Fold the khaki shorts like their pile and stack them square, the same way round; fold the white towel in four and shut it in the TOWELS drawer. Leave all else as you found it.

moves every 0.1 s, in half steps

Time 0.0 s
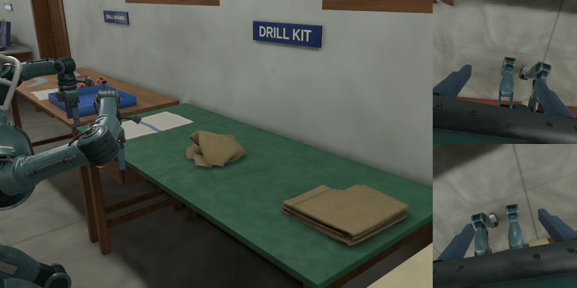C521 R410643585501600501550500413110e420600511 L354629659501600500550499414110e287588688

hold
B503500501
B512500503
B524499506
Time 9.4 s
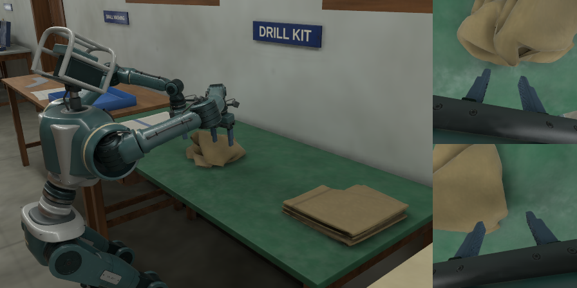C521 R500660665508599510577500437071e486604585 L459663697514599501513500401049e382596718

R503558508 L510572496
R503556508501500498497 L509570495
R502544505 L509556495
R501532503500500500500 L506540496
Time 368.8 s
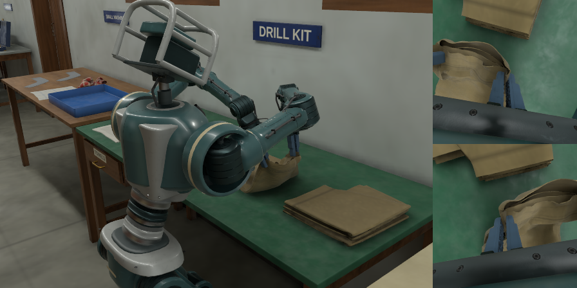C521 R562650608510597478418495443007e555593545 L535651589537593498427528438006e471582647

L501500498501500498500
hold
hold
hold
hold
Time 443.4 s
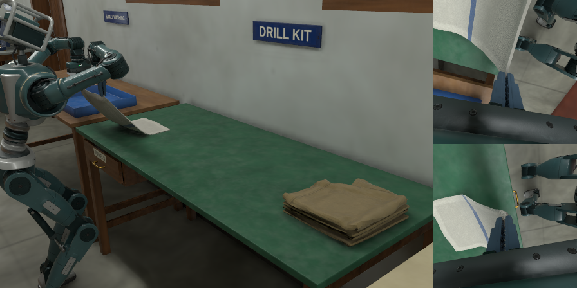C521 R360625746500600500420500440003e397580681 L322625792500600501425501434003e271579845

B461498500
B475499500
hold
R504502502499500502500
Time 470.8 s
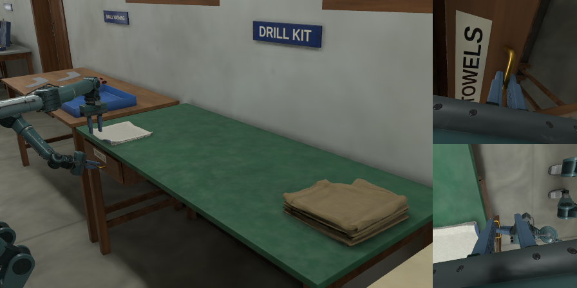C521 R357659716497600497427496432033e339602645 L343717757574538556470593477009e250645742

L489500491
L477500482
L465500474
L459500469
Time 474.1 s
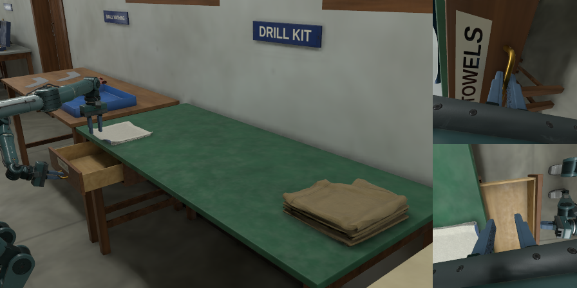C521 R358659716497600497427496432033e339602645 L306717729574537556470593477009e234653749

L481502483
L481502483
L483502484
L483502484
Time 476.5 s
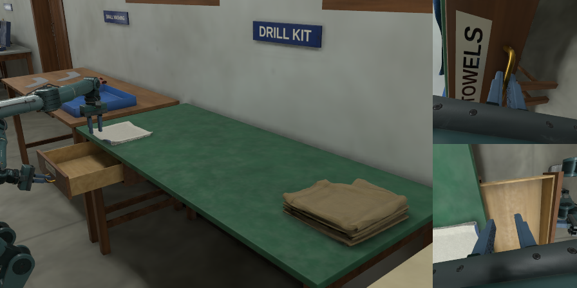C521 R358659716497600497427496432033e339602645 L294717720574537556470593477009e229657747

L481502483
L485502485
hold
L489502489
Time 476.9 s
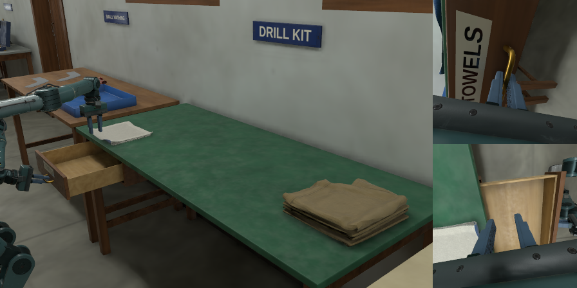C521 R358659716497600497427496432033e339602645 L293717719574537556471593477009e229658747

hold
L491502490
hold
L500500500500500500500
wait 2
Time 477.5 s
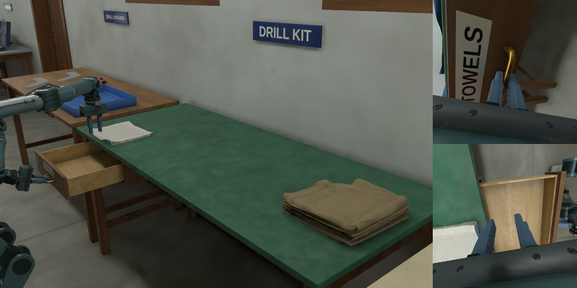C521 R357659716497600497427496432033e339602645 L292717719574537556470593478009e228658747

hold
L500500500500500500513
hold
hold
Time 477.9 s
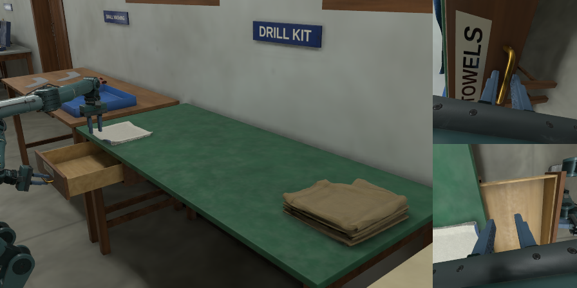C521 R357659716497600497427496432033e339602645 L292717719574537556470593477022e228658747

hold
L500500500500500500507
hold
hold
hold
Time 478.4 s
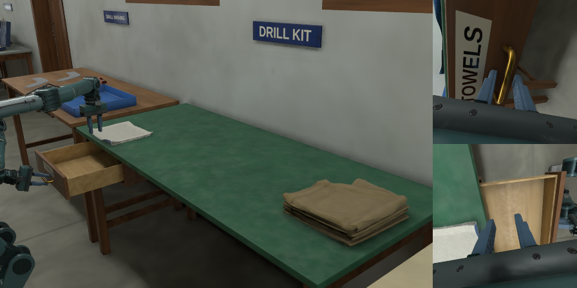C521 R357659716497600497427496432033e339602645 L292717719574537556470593477029e228658747

L487494490496500505500
L474488480491498511500
L470478479485496515500
L473468486480496517503
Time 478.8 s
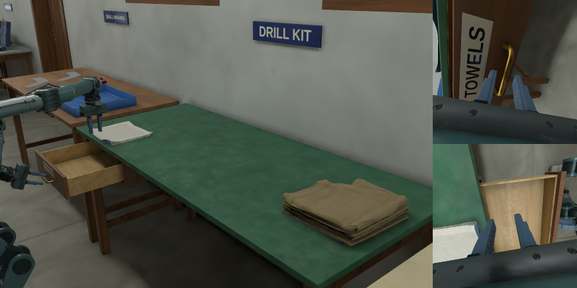C521 R357659716497600497427496432033e339602645 L289715716571544555466590473029e227657749

L481458494478494517500
L487456501476492516500e492470529
L490456502474490515500e492468529
L494456504475490513503e489470526
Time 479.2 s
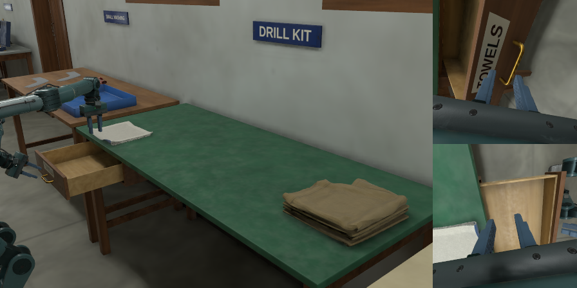C521 R357659716497600497427496432033e339602645 L285704715561563548457577453032e224651755

L497458507476486510500e487476521
L500460511476482505500e488480517
L503462512477480503500
L505462513479480504503
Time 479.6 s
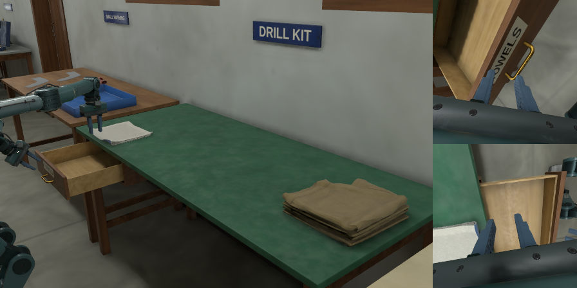C521 R357659716497600497427496432033e339602645 L284695717552574542460564435035e221646759

L503460512478482506500
L503460512476482505500
L503462512477480503500
L504462510479480504500
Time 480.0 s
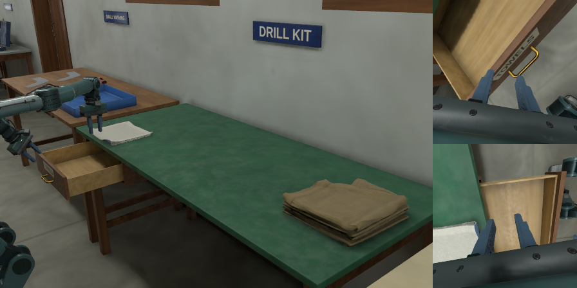C521 R357659716497600497427496432033e339602645 L285687719544583535469551420038e220643761

L511460511479478504500
L516460513481478505504e512480507
L521460513482476506500e521478507
L525458513482476506504
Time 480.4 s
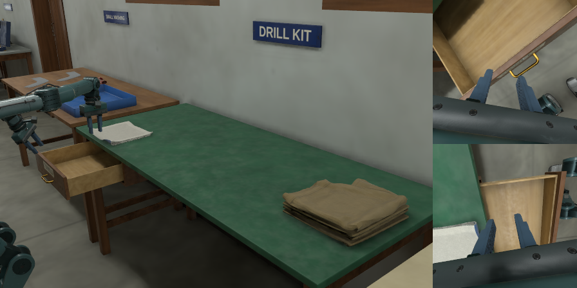C521 R357659716497600497427496432033e339602645 L288678722536589529482537409042e222639763

L527458514483476504500
L527456514485474504500
L526458511485474504500
L527458514485476504500e525472502
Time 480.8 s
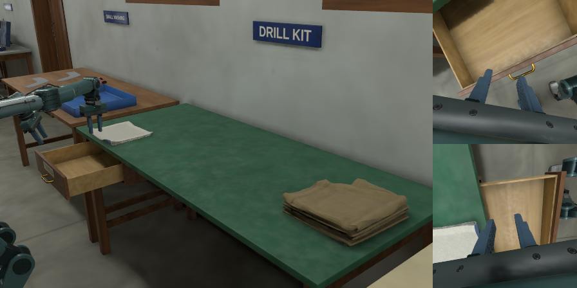C521 R357659716497600497427496432033e339602645 L294669725528593524500525403043e228636762

L527458514483476504500e524458506
L526458511483476504503e524454506
L520466509488480503500e520462504
L515474506492486503500e514474502
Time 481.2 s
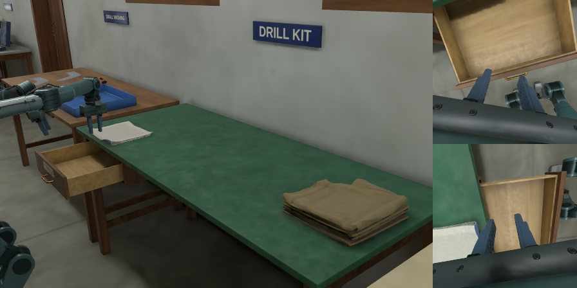C521 R357659716497600497427496432033e339602645 L299660728521596517516514402046e233627764

L507486503495494502500e506486501
L504496502
hold
hold
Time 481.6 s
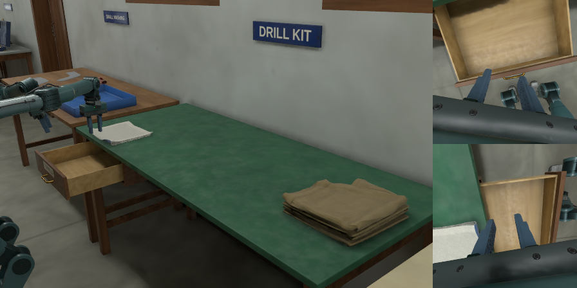C521 R357659716497600497427496432033e339602645 L301658728520597515519511402046e233625764

hold
B506503500
B517509499
B529516499
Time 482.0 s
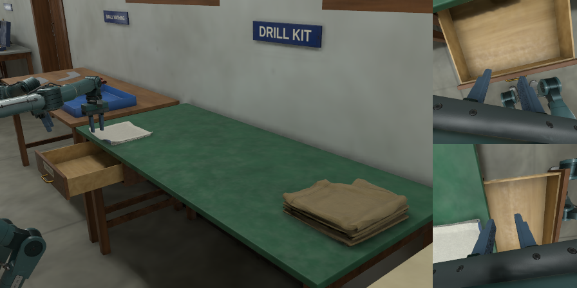C521 R360658721498600498427497432033e340602648 L303658732520597515518512402046e235625767

B539521499
B547525498
B552528498
B554530498
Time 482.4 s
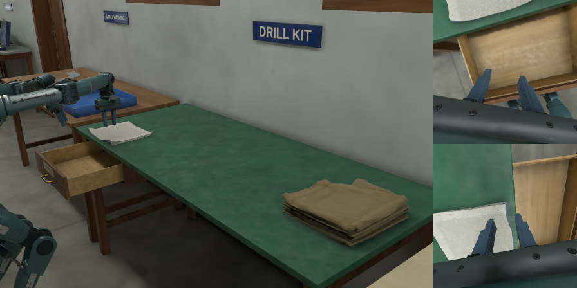C521 R370659742497600497427496432033e349602668 L313658754520597515518512402046e244625787

B553529498
B550527498
B544524499
B536519499
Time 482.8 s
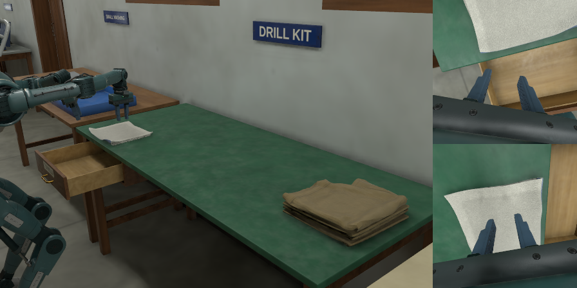C521 R380659764497600497426496432033e359602691 L323658776520597515517511402046e255625810

B526514499
B514508499
hold
hold
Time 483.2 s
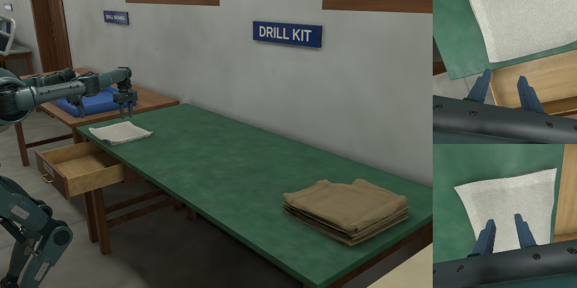C521 R382659769497600497426496433033e363602698 L326658782520597515517511402046e259625818

hold
hold
hold
hold
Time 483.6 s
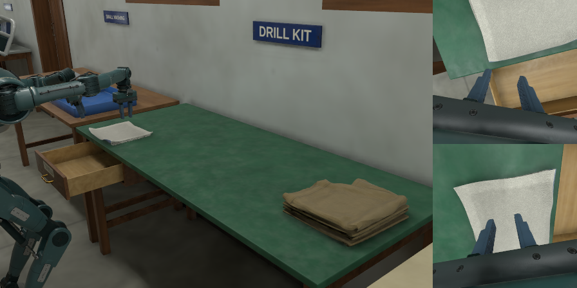C521 R382659768497600497426496433033e362602698 L325658781520597515517512402046e259625817

R502500505501494498503 L503500497500498500500
R506502511502486494507 L509502493499494497503e510488498
R507504518504478491500 L515504491499490497500
R508502523505472489503 L518502488499488497505
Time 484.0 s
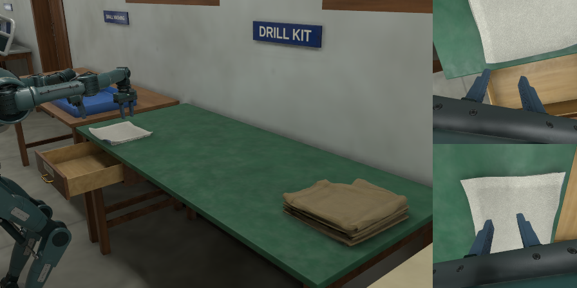C521 R383659771503600499435501424043e362602699 L328659779521597515523511403051e260624817

R509502525505468487500 L519504486499488497500
R511504526505468487503 L519504486499488497500
R511504526505468489500 L521504487498488495500
R511504526505468489503 L521504487498488495504
